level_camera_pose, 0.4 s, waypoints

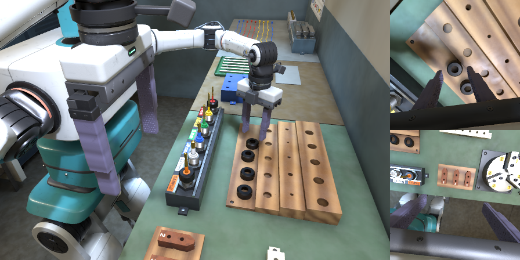R -97 253 313, 0 100 0, -25 0 -97, 128. L 180 514 725, 0 100 0, 70 0 -71, 55. Base. Camera 581, -1 57 82, 100 2 0
R476563328500600500475500403128 L545628431500600500570500429055 B500500500

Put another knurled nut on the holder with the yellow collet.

L545637431500600500570500429055
